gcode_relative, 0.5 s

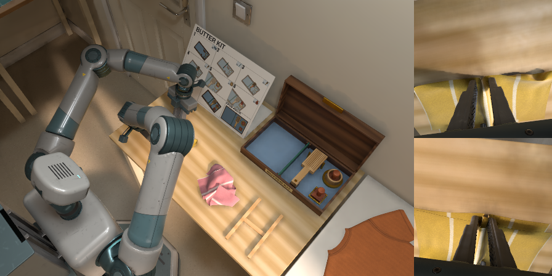R 465 141 16, 27 -1 -96, 5 100 0, 18. L 581 134 16, -27 1 -96, -6 -100 0, 21. Base. Camera 98 -557 1259, 36 38 -85, 71 -71 -2

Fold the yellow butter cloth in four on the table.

T1 G91 G1 X0.0 Y0.1 Z0.0 A0.0 B-0.1 C0.0 S12.0
T2 G91 G1 X0.1 Y0.4 Z0.1 A0.0 B-0.1 C-0.1 S14.2
